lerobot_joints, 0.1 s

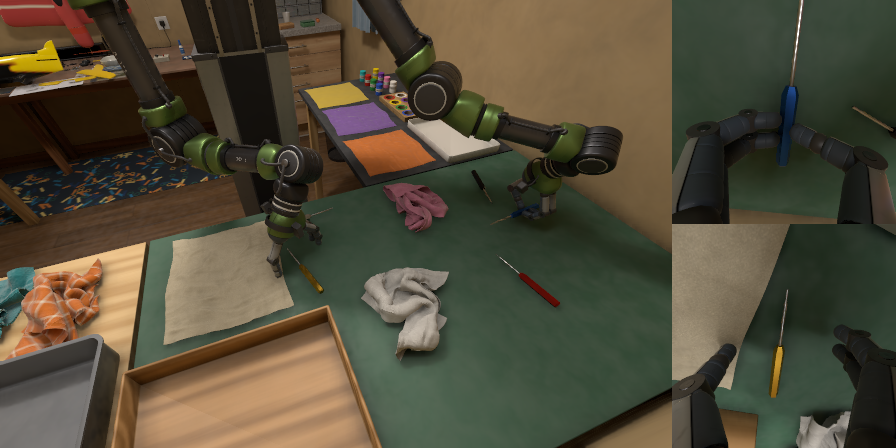R joints -49 2 98 -35 -106 -83, 369 37 38, -5 9 -99, -56 82 10, 108, tips 0 -63 146, 12 62 147, -12 62 147. L joints 49 34 50 -27 -114 -44, 391 650 34, 0 0 -100, -99 -17 0, 8, tips 0 14 129, 12 -11 130, -12 -11 130. Torso joints 658. Base. Camera 857 31 600, -70 15 -70, 25 97 -4
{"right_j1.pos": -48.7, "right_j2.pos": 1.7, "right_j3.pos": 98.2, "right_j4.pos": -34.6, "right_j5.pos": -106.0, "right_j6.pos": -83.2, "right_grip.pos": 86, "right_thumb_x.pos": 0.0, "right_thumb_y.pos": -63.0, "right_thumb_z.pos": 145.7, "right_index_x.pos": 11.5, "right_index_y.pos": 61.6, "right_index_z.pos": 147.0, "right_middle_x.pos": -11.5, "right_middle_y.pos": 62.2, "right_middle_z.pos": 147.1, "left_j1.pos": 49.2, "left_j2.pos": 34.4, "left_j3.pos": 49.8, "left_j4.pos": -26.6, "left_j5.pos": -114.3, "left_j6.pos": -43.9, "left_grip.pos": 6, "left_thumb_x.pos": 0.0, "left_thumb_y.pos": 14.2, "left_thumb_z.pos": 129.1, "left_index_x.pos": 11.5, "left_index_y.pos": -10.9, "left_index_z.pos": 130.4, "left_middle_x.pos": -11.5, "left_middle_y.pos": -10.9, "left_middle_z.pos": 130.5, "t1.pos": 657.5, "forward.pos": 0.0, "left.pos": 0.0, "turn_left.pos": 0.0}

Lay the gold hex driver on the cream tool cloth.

{"right_j1.pos": -48.9, "right_j2.pos": 1.5, "right_j3.pos": 98.6, "right_j4.pos": -35.9, "right_j5.pos": -99.9, "right_j6.pos": -91.9, "right_grip.pos": 81, "right_thumb_x.pos": 0.0, "right_thumb_y.pos": -60.1, "right_thumb_z.pos": 146.3, "right_index_x.pos": 11.5, "right_index_y.pos": 59.6, "right_index_z.pos": 147.0, "right_middle_x.pos": -11.5, "right_middle_y.pos": 61.1, "right_middle_z.pos": 146.6, "left_j1.pos": 49.2, "left_j2.pos": 34.4, "left_j3.pos": 49.8, "left_j4.pos": -26.6, "left_j5.pos": -114.4, "left_j6.pos": -43.9, "left_grip.pos": 0, "left_thumb_x.pos": 0.0, "left_thumb_y.pos": 11.5, "left_thumb_z.pos": 127.8, "left_index_x.pos": 11.5, "left_index_y.pos": -7.8, "left_index_z.pos": 128.4, "left_middle_x.pos": -11.5, "left_middle_y.pos": -7.7, "left_middle_z.pos": 128.5, "t1.pos": 657.5, "forward.pos": 0.0, "left.pos": 0.0, "turn_left.pos": 0.0}
